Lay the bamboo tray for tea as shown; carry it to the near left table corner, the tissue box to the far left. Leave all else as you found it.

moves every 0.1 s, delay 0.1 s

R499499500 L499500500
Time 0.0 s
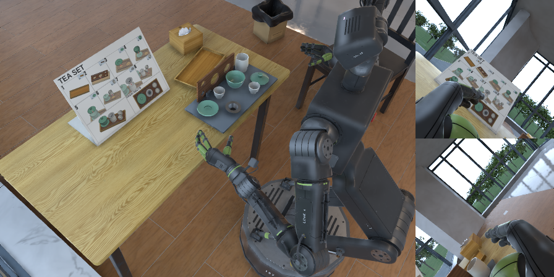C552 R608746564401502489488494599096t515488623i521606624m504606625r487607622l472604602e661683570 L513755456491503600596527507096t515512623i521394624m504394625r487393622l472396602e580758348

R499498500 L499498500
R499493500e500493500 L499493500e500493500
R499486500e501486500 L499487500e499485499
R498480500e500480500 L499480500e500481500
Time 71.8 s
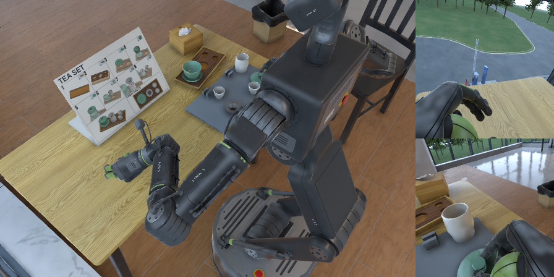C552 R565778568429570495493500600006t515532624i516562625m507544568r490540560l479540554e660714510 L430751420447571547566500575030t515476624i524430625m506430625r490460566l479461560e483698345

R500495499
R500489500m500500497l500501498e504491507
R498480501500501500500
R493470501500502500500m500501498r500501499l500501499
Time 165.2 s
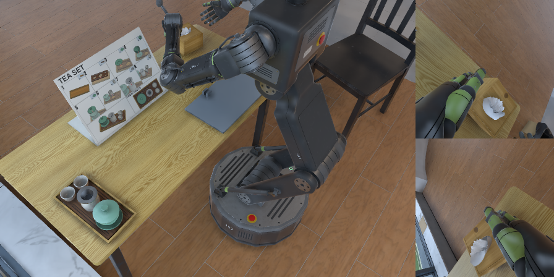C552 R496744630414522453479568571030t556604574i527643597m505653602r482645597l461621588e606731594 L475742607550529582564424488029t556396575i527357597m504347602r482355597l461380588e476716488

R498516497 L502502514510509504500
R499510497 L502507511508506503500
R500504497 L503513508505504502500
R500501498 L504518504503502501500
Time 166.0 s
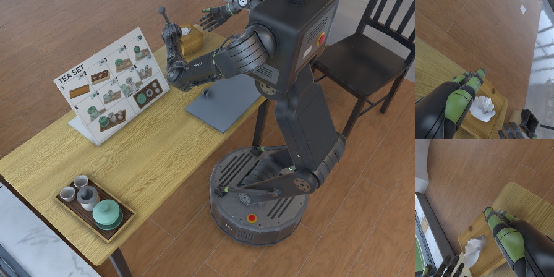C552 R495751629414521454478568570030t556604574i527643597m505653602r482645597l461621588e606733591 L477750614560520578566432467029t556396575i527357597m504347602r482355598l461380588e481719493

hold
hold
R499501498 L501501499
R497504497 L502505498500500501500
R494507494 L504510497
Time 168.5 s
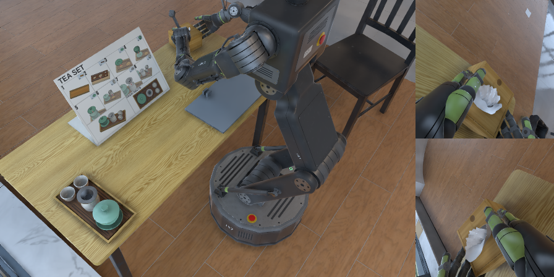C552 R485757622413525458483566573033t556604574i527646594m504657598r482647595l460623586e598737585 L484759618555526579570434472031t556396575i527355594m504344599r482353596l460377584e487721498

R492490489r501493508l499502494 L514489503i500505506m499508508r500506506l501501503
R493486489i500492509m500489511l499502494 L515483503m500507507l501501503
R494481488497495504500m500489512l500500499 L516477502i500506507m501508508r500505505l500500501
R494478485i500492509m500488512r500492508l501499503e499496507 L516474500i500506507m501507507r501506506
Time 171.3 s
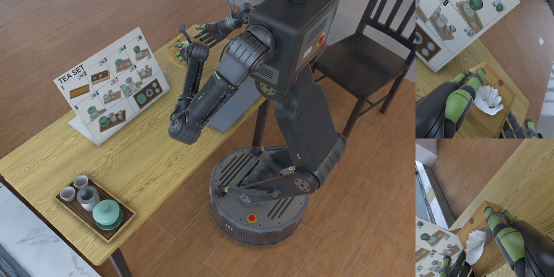C552 R493731563423527442471566569030t556604574i527643596m504655600r482646596l460623585e602743568 L491733559536527589575434490030t556396575i527356596m505346601r482356598l460377585e486728442

Rr501491510 Lm500510510
Ri500493508m501484515
Ri500494507r501490510 B499500500
Rm501484516 Li499514513 B498501500
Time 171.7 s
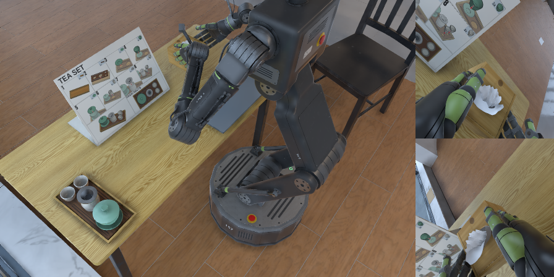C552 R493731563423527442471566569031t556604574i527644597m504655600r482646597l460623585e602743568 L491733559536527589575434490029t556396575i527356596m505346601r482356598l460377585e486728442

Rm501484516 Lr500508507 B497501500
Ri500493507m501483516r501490510 Lm500510510 B496501500
B495501500
Ri500494506 Lr501508507 B494501500
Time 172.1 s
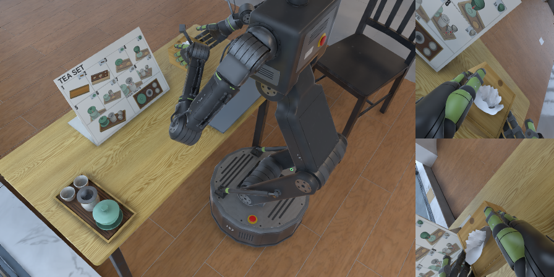C552 R494731562423527442471566569030t556604574i527644597m504654601r482645597l460623585e602743567 L492733557536527589575434490029t556396575i526357596m504346601r482356598l460377585e487728441

Ri500494506m501483516r501490510 Lr501507507 B493501500
Ri500493506 Li500514513m500511510 B493502500
Rm501483516 B493502500
Li500514514 B492502500
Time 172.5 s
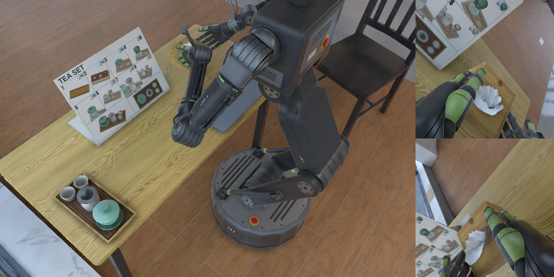C552 R496731559423527442471566569030t556604574i527643597m504654601r482645597l460623585e604743565 L494733555536527589575435490029t556396575i526357596m504346601r482356598l460377585e489728438

Rm501482516 Lm500512512 B491502500
Ri500494506r502491510 Lm500510511r502507507 B490502500
Li500513513 B490502500
Li500513512m500511511r501507508 B490502500
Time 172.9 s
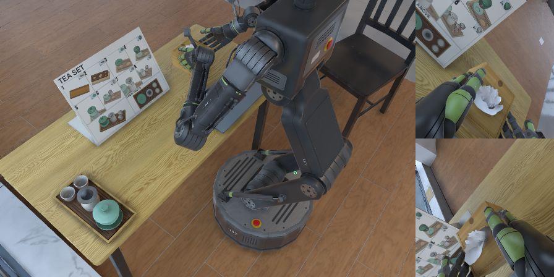C552 R498732556423527442471566569030t556604574i527643597m504654602r482645598l460623585e607743562 L497733552536527589575435490029t556396575i527356597m504346601r482356598l460377585e491728435

Rr502490510 Li500512512r501507508 B490502500
Rr502489510 B490503500
Ri500494507 B490503500
Rr502490509 Lm500512512 B490502500
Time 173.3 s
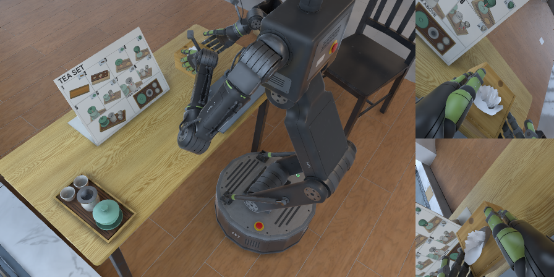C552 R501732553423527442471566569029t556604574i527642597m504653602r482644599l460623585e610743558 L500733548536527589575435490030t556396575i527356597m505346601r483355597l460377585e494728432

R494496486r502492508 Li499513512 B490502500
B489502500
Rr502492507 B490502500
Ri500495506 Li499514512 B491502500
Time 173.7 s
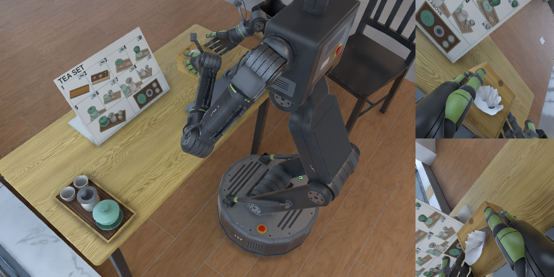C552 R504732549423527442471566569029t556604574i527643598m504653602r482644598l460623585e613743554 L503733545536527589575435490030t556396575i527356597m505346601r483355598l460377585e497728428

Rr502492508 Lm499512512 B491503500
Rr502491509 L513496508r500507507 B491502500
Ri500494506r502492508 Li499514513 B492502500
Ri500493507 Li500515513m500512512 B492502500
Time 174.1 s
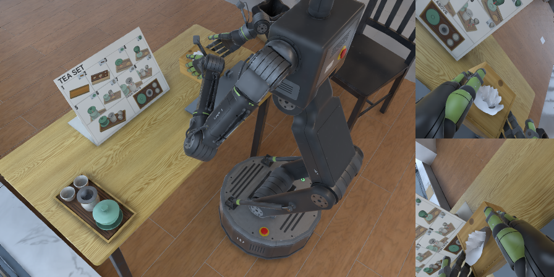C552 R507731546423527442471566570030t556604574i527643598m504654602r483645597l460623585e615743551 L505733541536527589575434490029t556396575i526357597m504347602r482356599l460377585e500728425

Lr501506506 B493502500
Ri500495505r502492509 Li500515514 B494501500
Li500515514r501506505 B494501500
Ri500495504r501492509 Lr501505505 B495501500
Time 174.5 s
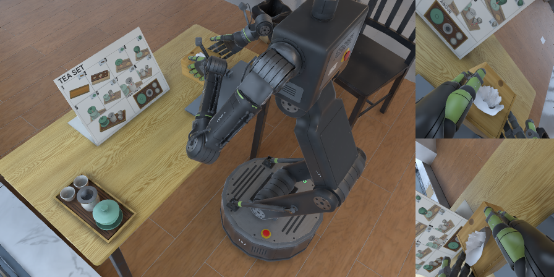C552 R509731544423527442471566570030t556604574i527643598m505654602r483645597l460623585e617743549 L507733539536527589575434490029t556396575i526357597m504347602r482356599l460377585e502728423

Ri500495505 Li500514513 B496501500
Rr501492508 Lr502506505 B497501500
Rr501493507 Lr501505505
Rm501482516 Lr501505505 B499500500
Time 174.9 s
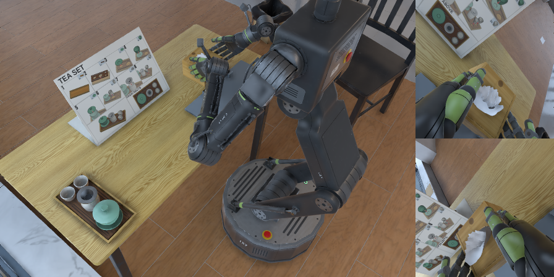C552 R510731542423527442471566569030t556604574i527643597m504654601r482645598l460623585e618743547 L508733538536527590575435490029t556396575i527357597m504347602r483356598l460377585e503728421

Ri500495505r502492508 B498500500
Rm501481517 B491502499
Li500513513 B484504499
Ri500495506 B484504500
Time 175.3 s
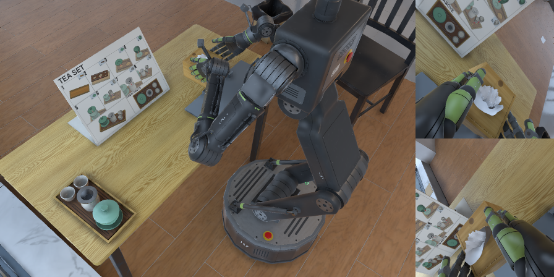C552 R511732541423527442471566569030t556604574i527643597m504654601r482645597l460623585e620743546 L510733537536527589575434490029t556396575i527357597m504346602r483356598l460377585e504728420

B492503501
Li500513512m500513512r501506506 B500506503
Li500512512 B506512506
Lr501505506 B511521510
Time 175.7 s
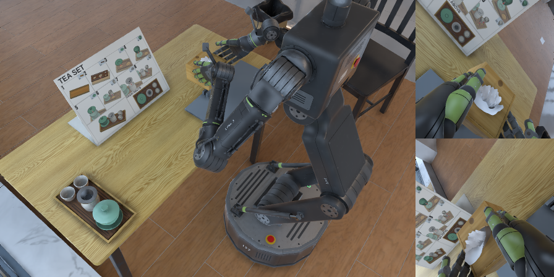C552 R513731536423527442471566569030t556604574i527644597m504654601r482645597l460623585e622743542 L512732531535527590575435490029t556396575i527357597m505347602r483356598l460377585e506728415

R490497485495493505500 Li499513512 B514529514
Rm501480517r501492508 Li499512511 B516537518
Lr500505506 B518543521
Li499513512 B520549523
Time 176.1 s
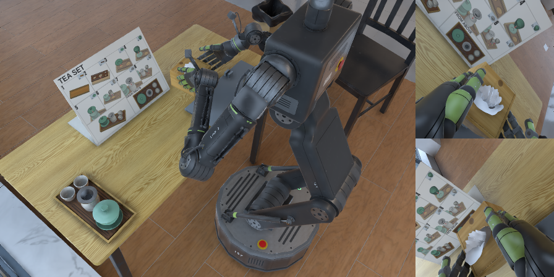C552 R496731526426527438467566568030t556604574i527643597m504654601r482645597l460623585e607743537 L495733521531527591575435494029t556396575i527356597m505346601r483355598l460377585e497728405

R495497486i500495505m501480517 Lr500505505 B522554525
Lr501506506 B524557527
Li500514513 B526561529
Ri500496504 Lr501505505 B527563530
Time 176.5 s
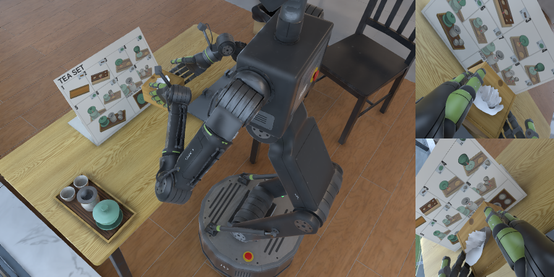C552 R470731504431527433462566565030t556604574i527643597m504653602r482645598l460623585e580743525 L469733500524527593576435500029t556396575i527356596m504346601r482355598l460377585e481728386

B527564530
Rm501481518 B526564530
Lm499513513 B526562530
Rm501480518 Lr500504505 B525560529
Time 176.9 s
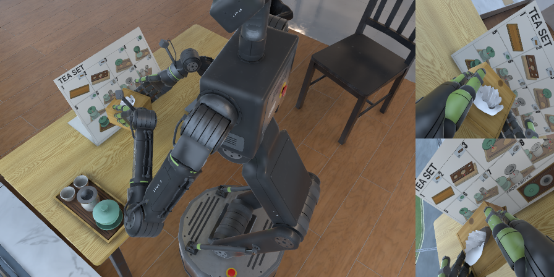C552 R441732477438527427456566561030t556604574i527643597m504654601r482645597l460623585e550743508 L440733472515527595575435507029t556396575i527357597m505346601r483356598l460377585e463728360

Rm501482517 B524556527
Lr500504505 B522551524
Lm500514513r501505505 B520546522
Rr502492508 Lr501506506 B517541519
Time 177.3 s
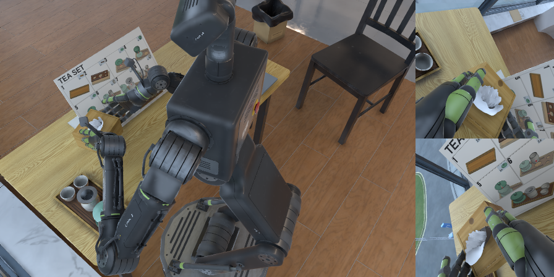C552 R418732451444527422452566557030t556604574i527643597m504654601r482645597l460623585e524743490 L418733446507527596574434513029t556396575i527356597m504346601r482355598l460377585e450728336

Ri500496505 Lr501506505 B514533516
Rm501481517 Lr500504504 B511526513
Rm501481517 B508518509
B504510504
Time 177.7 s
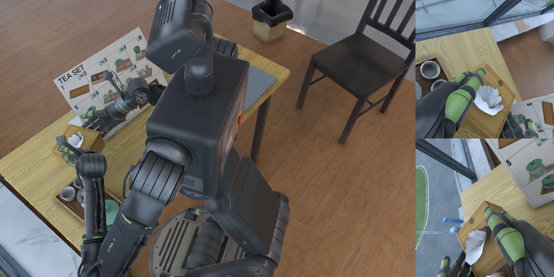C552 R407732435448527419449566555031t556604574i527644596m504654601r482645597l460623585e509743479 L407733431503527596574434516029t556396575i527357597m504347602r482356598l460377585e443728321

Ri500496504 Lm499514513r500503504
Rm501480517
hold
Ri500495505 Li499513512
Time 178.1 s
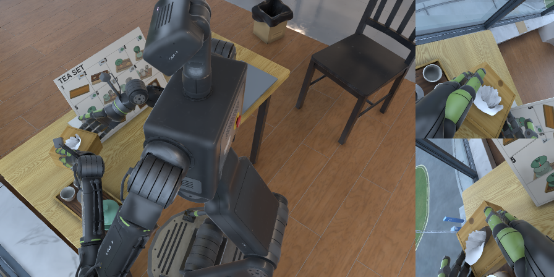C552 R406732435448527419449566555030t556604574i527644596m504654601r482645597l460623585e507743477 L407733430502527596574435516029t556396575i527357597m504347602r482355598l460377585e442728318

Rm501480517r502491509 Lr501504504
hold
Rm501480517 Lr501504503
Rm501479518 Lr501503502
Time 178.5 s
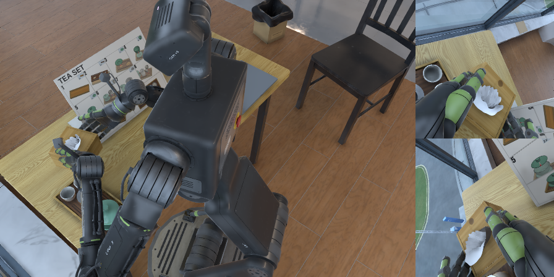C552 R406732434448527419449566555030t556604574i527643597m504654601r482645597l460623585e507743476 L406733429502527596574434516029t556396575i526357597m504347602r482356598l460377585e442728318

Ri500496505
Lr501504504
R499499500500500500500 L499499500500500500500m500514514
R496500501500501500500 L495499500500501500500
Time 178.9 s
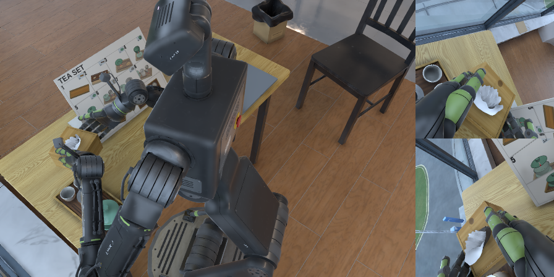C552 R406732435447528420450566556029t556604574i527642598m504652603r482643599l460623585e506743476 L406733429502528596574435518028t556396575i526358598m504348603r483357598l460377585e442728318

R488500498497499502500i500500499r501498503 L491500504503505499500i500509508m500510509r500499500
R480501497497499502500i500503496r500499501e487499500 L483501505503507499500i501507506m500506505r499496497
R473502498497501502500i500504496m502487510r499500500e480496507 L475500505503508499500i501506506m500505505
R467503499497503502500i500503497m502489510r499501499e475495508 L469500504503509499500m500504503r500498498
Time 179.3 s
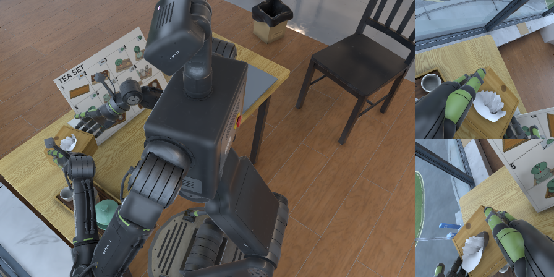C552 R399733437443530423453565560025t556604574i527641599m503646609r484638604l460623585e502743475 L399734428504529595574435517022t556396575i526363604m504353609r483356599l460377585e439726318

R465503500498503502500m503490509r499502498e473493509 L467501504502509499500i500505504m500503503
R464502500498504502500r499506494e472492507 L466501504502508499500i500504503m500503502
R464502501498504502500e472490508 L465500503502508499500i500502502m500501501
R464503501499504502500m503491507e471490506 L464500503502508499500i501502501m500501501
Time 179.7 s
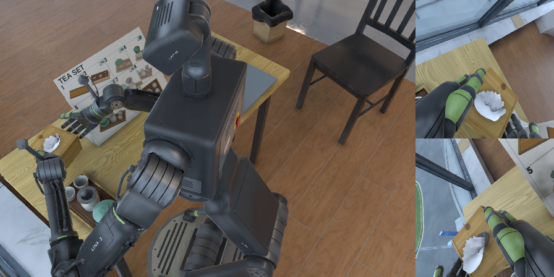C552 R383735438437528428457565563026t556604574i527643597m504647609r482643600l460623585e491740478 L383736429514529595575434509023t556396575i526363604m504353608r483355598l460377585e430720318

R465503503499505502500m503492506r500501498e472488506 L465501503502507499500i501501501m501500500
R466505503499505502500m502495504e472486509 L466502503501507500500i501501500m501500500
R468508505499505501500m502496503e475486507 L468505504501507500500i501500500m500500499
R472512508500505501500m501498502e480491499 L471510505501506500500i501499499m500501501
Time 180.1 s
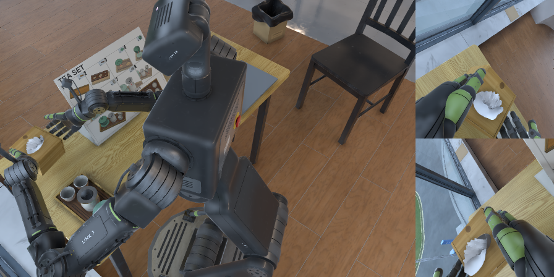C552 R368738440431527433462565566025t556604574i527643597m506644612r482644598l460623585e479735481 L367738429523528593575434501025t556396575i527362603m505350606r483355598l460377585e422714322

R476515509500504501500m500503497e486495493 L474514504500505500500i500495495m500501500
R479519509500504500500m498510490e489497491 L476518503500504500500i500495495m500496496
R482520509500504500500m498510490e491498491 L480519504500503500500i500496496
R487520508500504501500m499507492e494499492 L485520503500502500500i500498498
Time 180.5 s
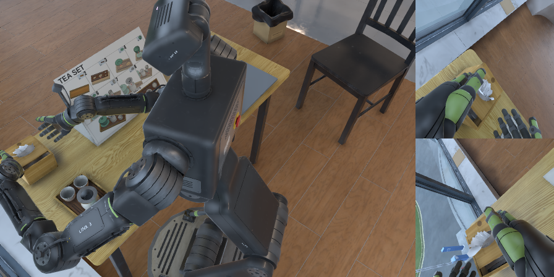C552 R356746443427527437465565568027t556604574i527643597m505648607r482645597l460623585e472733479 L356745430531526591574433494027t556396575i527358598m505349604r483355598l460377585e417714332

R493519505 L490519501
R498517503 L496517500499501501500m500499499
R501515502m500501500 L500514500
R502511501 L501511499
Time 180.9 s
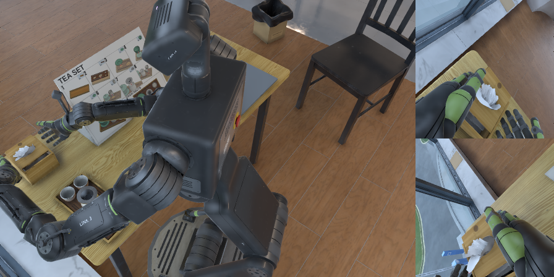C552 R353754445425526439467565569030t556604574i527643597m505653602r482645597l460623585e471733476 L352754431533527590574433493029t556396575i527357597m505347602r483355598l460377585e416715339

R502508501 L501508499500499500500
R501505501 L501506500
R501504501 L501504500
R501502500 L501502500
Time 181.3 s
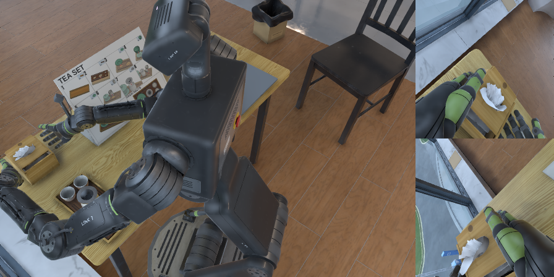C552 R353758445425526439467565569030t556604574i527643597m505653602r482645597l460623585e472733475 L352758431533527591574433493029t556396575i527357597m505346602r483355598l460377585e417716341

L501500500
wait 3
R501499501
R502499502 L502498502
R502499502
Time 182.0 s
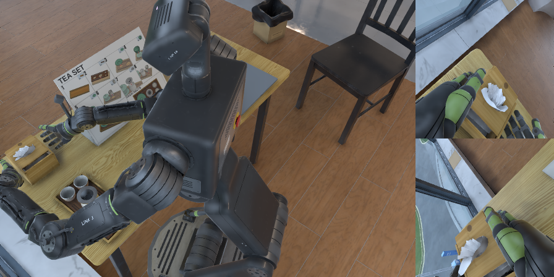C552 R353759445425526439467565569030t556604574i527643597m505653602r482645597l460623585e472733475 L352758430533527591574433493029t556396575i527357597m505346602r483355598l460377585e417717341

hold
hold
R501495500499501499500
R501489500499502498500
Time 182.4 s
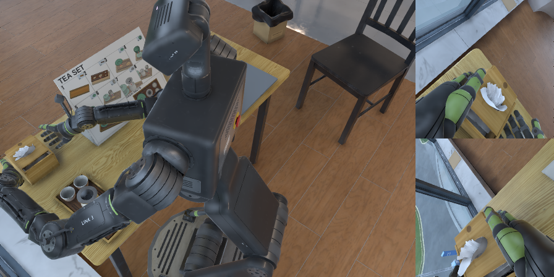C552 R353759446425526440467565569030t556604574i527643597m505653602r482645597l460623585e472733475 L352758431533527591574433493029t556396575i527357597m505346602r483355598l460377585e417717341

R501480499497503497500
R501475498496504496500e492495500
R500472497496505496500e490494499
R499474495495505496500
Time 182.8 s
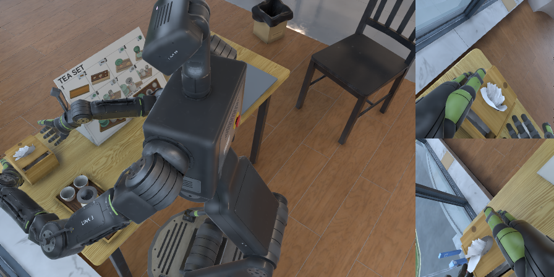C552 R353750445423528443475569567030t556604574i527643597m505653602r482645597l460623585e470733475 L352758431533527591574433493029t556396575i527357597m505346602r483355598l460377585e417717341

R497480490495505496500
R494486485496504496500
R492492481497503497500
R491496480497503497500e483490488
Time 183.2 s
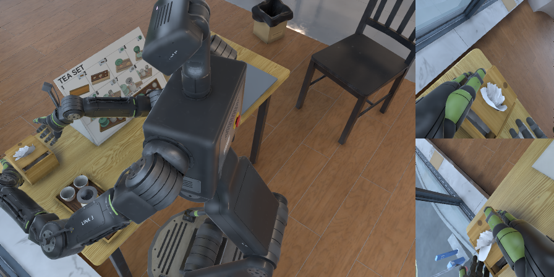C552 R351743440421529446484575564030t556604574i527643597m505653602r482645597l460623585e465730471 L352758431533527591574433493029t556396575i527357597m505346602r483355598l460377585e417717341

R493500484497503498500e486490495
R496503491498502499500e491493499
R500506496
R501506500
